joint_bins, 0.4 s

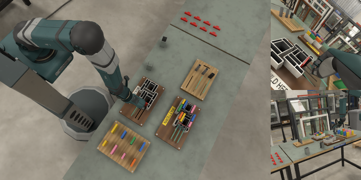R joints 82 56 120 -34 5, 145 -474 947, 6 -1 -100, 7 -100 1, 0, tips 15 40 125, 21 54 125, 4 53 126. Torso joints 862. Base. Camera -103 -585 1960, 29 16 -94, 53 -85 2

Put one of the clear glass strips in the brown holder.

126 132 125 126 131 0 128 128 128 128 128 128 128 128 128 128 128 128 128
